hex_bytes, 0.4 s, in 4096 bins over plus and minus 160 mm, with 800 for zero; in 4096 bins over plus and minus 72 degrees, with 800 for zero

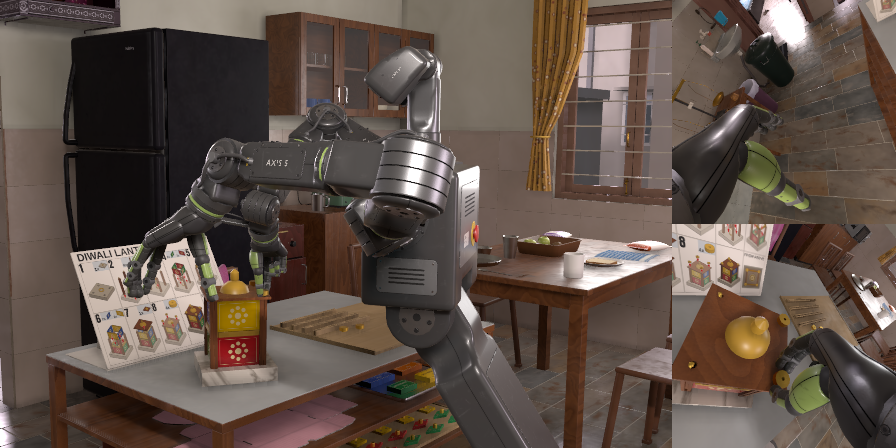R -166 366 1717, 0 100 0, 5 0 100, 24, tips 16 28 123, 23 66 124, 6 67 124, -10 40 65, -21 39 59. L -240 249 1152, 0 100 0, 95 0 -31, 96, tips 15 12 123, 21 -106 124, 4 -106 125, -13 -107 122, -28 -104 102. Base. Camera 574, 0 12 99, 100 -1 0

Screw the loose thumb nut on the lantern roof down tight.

8037F37FC7F5803764AD18048008038008008008008008008008008008008008007FF8067FF800800800000800800800800800800800800800800800800800800800800800800
